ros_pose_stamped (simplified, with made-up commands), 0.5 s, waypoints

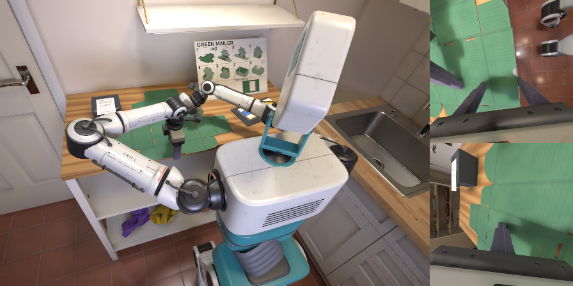R 564 211 18, -2 71 -70, 2 -70 -71, 0. L 428 216 12, 21 1 -98, -98 -2 -21, 90. Base. Camera -276 339 767, 65 -29 -71, -32 -94 9
right_pose: {position: {x: 0.5635, y: 0.2107, z: 0.0176}, orientation: {x: -0.922, y: -0.013, z: 0.005, w: 0.387}}
right_gripper: {position: 0.0000}
left_pose: {position: {x: 0.4281, y: 0.2155, z: 0.0123}, orientation: {x: -0.712, y: 0.694, z: -0.075, w: 0.077}}
left_gripper: {position: 0.0904}
base: {forward: 0.0000, left: 0.0000, turn_left: 0.000}

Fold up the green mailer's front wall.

right_pose: {position: {x: 0.5633, y: 0.2108, z: 0.0116}, orientation: {x: -0.924, y: -0.012, z: 0.005, w: 0.382}}
left_pose: {position: {x: 0.4439, y: 0.2155, z: 0.0473}, orientation: {x: -0.711, y: 0.695, z: -0.075, w: 0.077}}
left_gripper: {position: 0.0898}
